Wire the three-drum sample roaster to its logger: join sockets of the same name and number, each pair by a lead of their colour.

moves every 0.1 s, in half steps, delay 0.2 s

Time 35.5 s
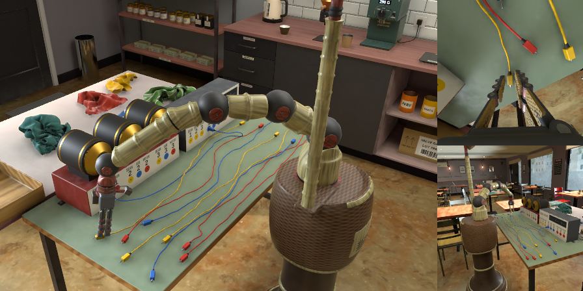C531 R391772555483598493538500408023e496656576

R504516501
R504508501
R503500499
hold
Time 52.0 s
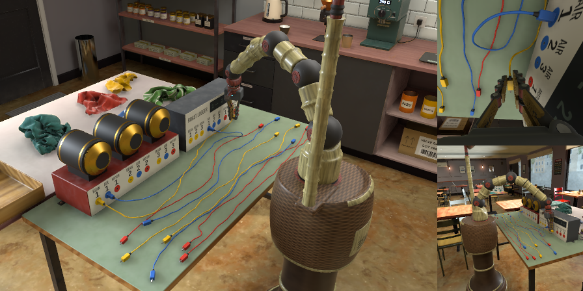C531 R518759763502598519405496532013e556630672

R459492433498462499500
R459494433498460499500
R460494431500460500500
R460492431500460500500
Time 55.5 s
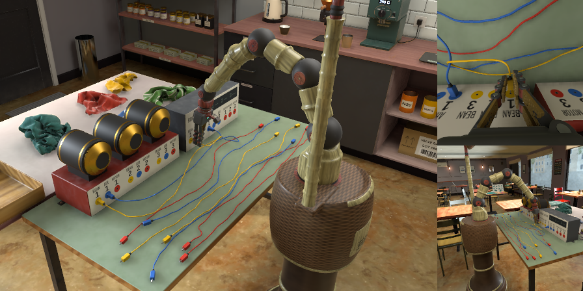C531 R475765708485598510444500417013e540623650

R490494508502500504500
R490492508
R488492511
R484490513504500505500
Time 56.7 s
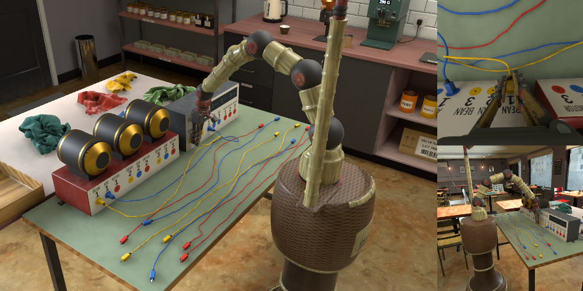C531 R473765710484598510444499417013e537626651

R476486517
R475486519506500509500
R475486519
hold
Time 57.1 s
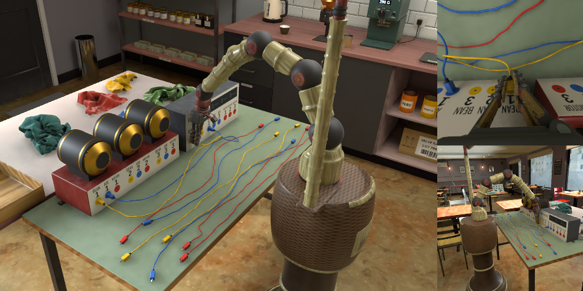C531 R472765710484598510444499417013e537626651

R476486517507500507500
hold
hold
R489490509504500505510
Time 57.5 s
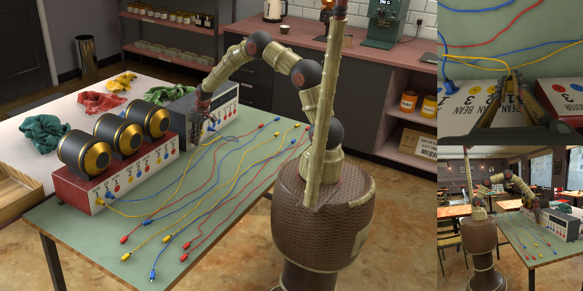C531 R472765710484598510444500417013e537626651

R499496502500500500500
R500496500
R503498499
R509494494
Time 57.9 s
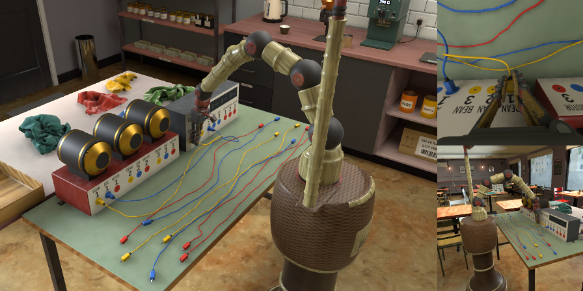C531 R471765711486598510444500417017e537626651

hold
hold
hold
hold
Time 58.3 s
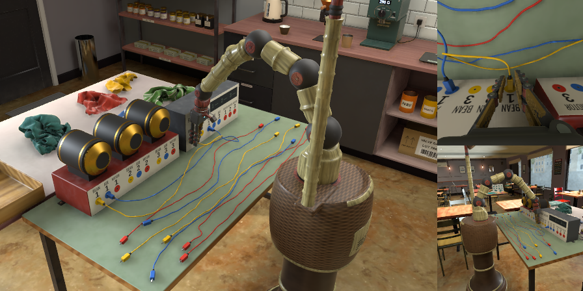C531 R472764710484598510444500417023e538624651

hold
hold
R512482493
R521468490500502500500
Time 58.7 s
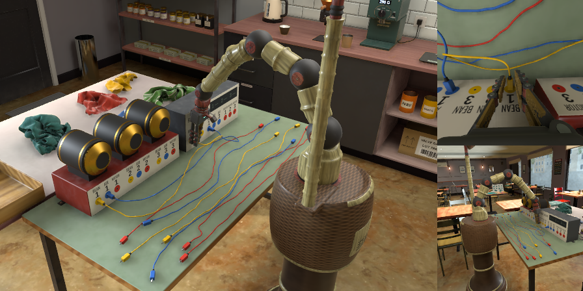C531 R472765710485598510444500417023e538625651

R536454493500512500500
R549454502500522500500
R561468525500532500500
R568488546498536499500
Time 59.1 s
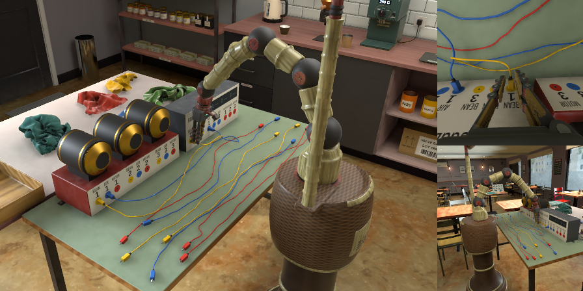C531 R477759709485598511440500420023e544618647

R573502560498540499500
R574504565501540498500
R575504564501540498500
R575502561501540498500
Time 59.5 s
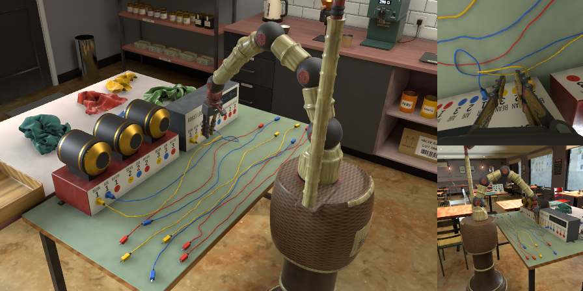C531 R493757720489598515419499442023e549617652

R575502561500540500500
R576504562501540498500
R575504564501540498500
R572502564501540498500
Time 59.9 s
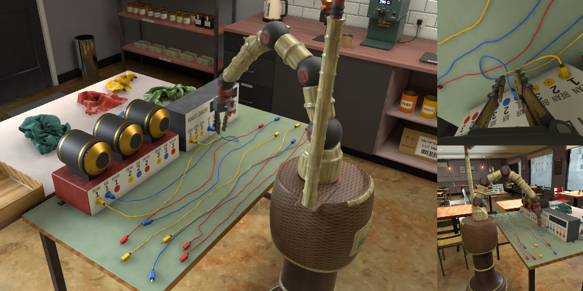C531 R507758731493598516407499464023e555619658

R572502561501540498500
R573504560501540498500
R573504560503538499500
R573504560503538499500
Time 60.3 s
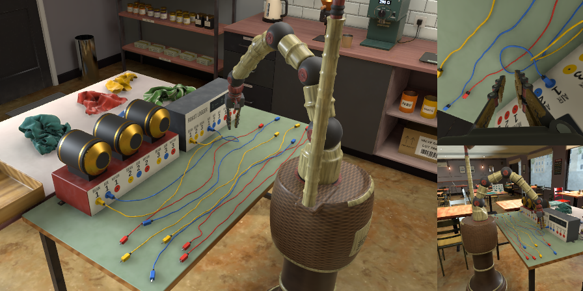C531 R522760745499598517400500493023e561622665

R575502561501540498500
R572502561501540498500
R572504561501540498500
R571508559501540498500
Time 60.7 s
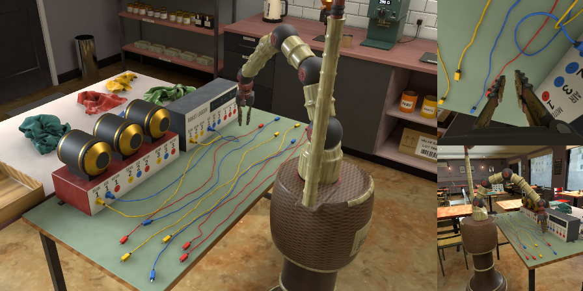C531 R540761760504598517403500525023e566626673

R566514552503540499500
R556522546503538499500
R540528530501534498500
R524528519501526498500
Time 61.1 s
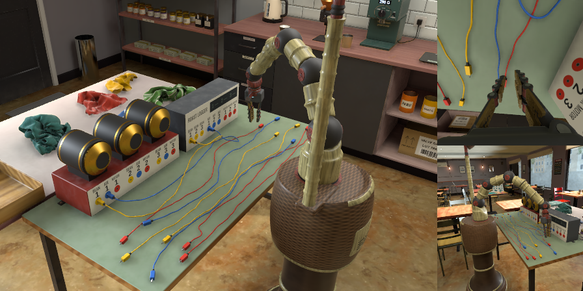C531 R552764770508598516412500548023e571633681

R511520505503516499500
R503510499
hold
hold
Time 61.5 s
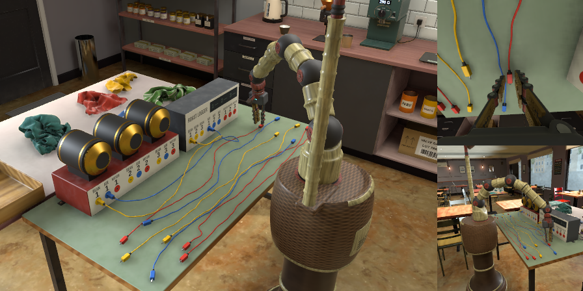C531 R557770774511598514422500562023e572638684

hold
hold
hold
R501496496
R499494494
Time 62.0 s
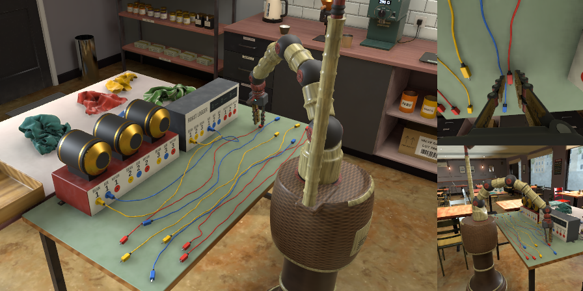C531 R557770774511598515422500562023e571638684

R499494494
hold
hold
hold
R499502497
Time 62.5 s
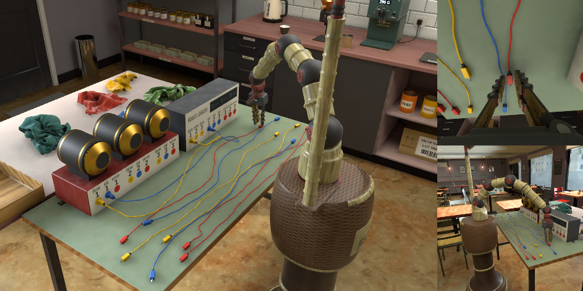C531 R557770774511598515422500562023e571638684

R501510496500498500500
R502518497
R502522497500496500500
R502520497
R502512497500498500500
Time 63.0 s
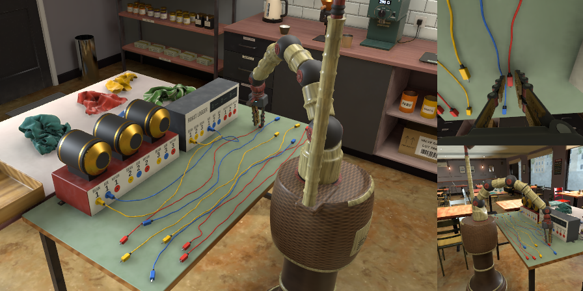C531 R557773774511598514421500561023e571640685

R501502498
hold
hold
R499498497500500500476
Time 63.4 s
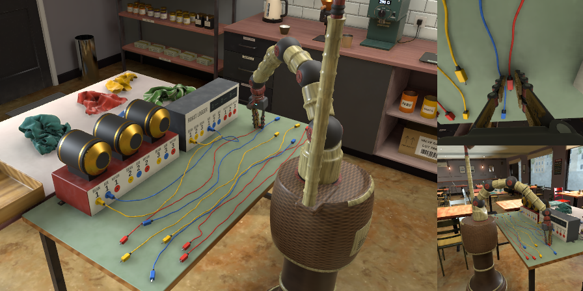C531 R557776774511598514420500560023e571642685

hold
hold
hold
hold
hold
